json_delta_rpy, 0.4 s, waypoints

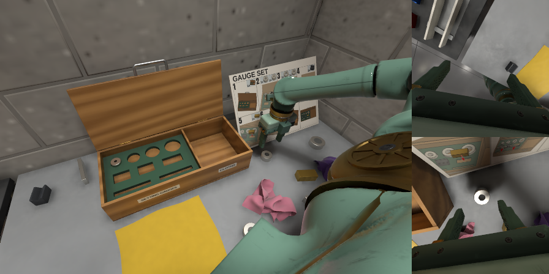R 317 -557 97, 1 0 -100, -33 -95 0, 65. L 378 300 280, -1 0 -100, 0 -100 0, 110. Base. Head -42 45. Camera 109 -55 608, 53 -47 -71, -67 -74 0

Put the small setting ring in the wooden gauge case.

{"right": {"position": {"x": -2.3, "y": -3.0, "z": -21.2}, "rotation": {"roll": -0.1, "pitch": -0.1, "yaw": 0.0}}}
